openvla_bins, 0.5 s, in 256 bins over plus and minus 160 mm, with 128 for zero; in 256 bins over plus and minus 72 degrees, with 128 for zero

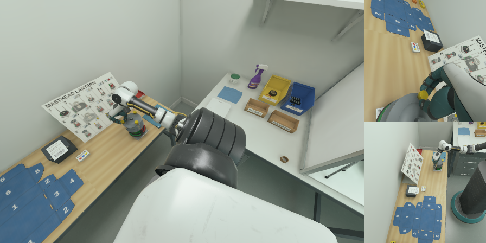R -354 -2 719, 1 58 81, -96 22 -15, 12, tips 11 34 123, 21 61 124, 6 60 124, -10 40 62, -21 39 56. Base. Head -69 54. Camera 1553, 0 -59 -81

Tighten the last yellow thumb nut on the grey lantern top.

127 128 128 128 183 205 1 127 114 139 129 135 132 129 136 133 128 129 126 128 129 125 128 128 128 128 128
